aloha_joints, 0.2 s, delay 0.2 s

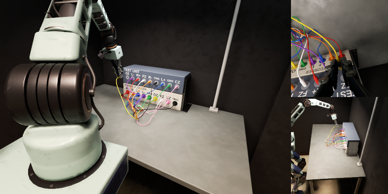R joints -28 45 -8 68 -7 51 35, 686 223 198, 32 -7 -94, 16 99 -2, 11. Torso joints 346. Base. Camera -157 -224 444, 88 28 -39, 31 -95 3
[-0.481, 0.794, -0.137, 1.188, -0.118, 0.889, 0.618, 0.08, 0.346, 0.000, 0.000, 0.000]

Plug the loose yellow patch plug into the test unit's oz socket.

[-0.440, 0.920, -0.133, 1.010, -0.104, 0.929, 0.608, 0.00, 0.346, 0.000, 0.000, 0.000]
